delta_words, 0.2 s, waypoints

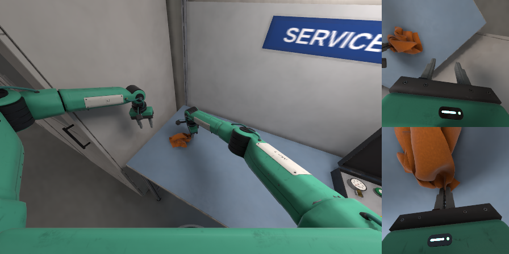R 8 708 597, 1 100 0, -29 0 96, 3. L -259 530 522, 0 100 0, -99 0 -11, 48. Base. Head 0 46. Camera 723, 0 72 69, 100 0 0

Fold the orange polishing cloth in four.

R right 7 up 10 near 3 ccw 1 close 1 L right 0 tipaway 0 B500500500 E500500
